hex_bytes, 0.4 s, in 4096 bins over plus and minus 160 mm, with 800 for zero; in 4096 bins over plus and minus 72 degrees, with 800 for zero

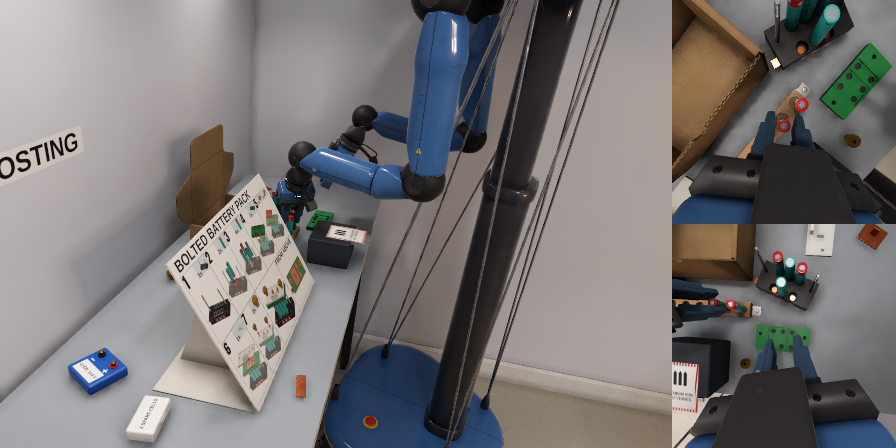R 21 520 1353, -42 91 -3, -7 0 100, 26. L -71 585 1219, -12 93 34, 94 0 33, 26. Base. Camera 652, 4 44 90, 100 -10 0

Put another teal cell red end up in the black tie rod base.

800800800800800800B8F800800800800800800DC4800800800
